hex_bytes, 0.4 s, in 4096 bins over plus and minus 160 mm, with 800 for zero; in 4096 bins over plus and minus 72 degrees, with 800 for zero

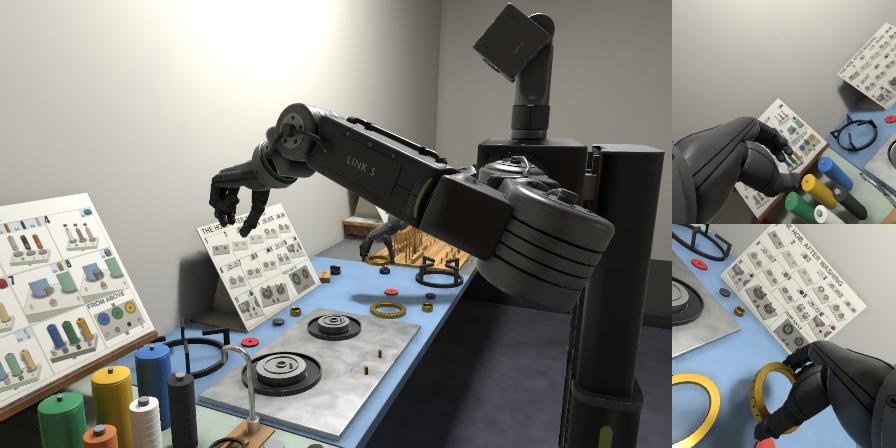R 124 421 1448, -2 100 1, -96 -2 27, 74, tips 13 -5 105, 18 80 106, 4 82 106, -11 79 102, -23 77 91. L -145 155 717, -29 94 20, 76 35 -55, 22, tips 13 -22 104, 20 -56 105, 5 -56 105, -8 -34 55, -18 -33 50. Base. Camera 555, 0 21 98, 100 0 0

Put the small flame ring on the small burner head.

CA49258457FF806770457800800800800800800800800800800800800800800800800800800800800800BBE800800800800800800800800800800800800800800800800800800
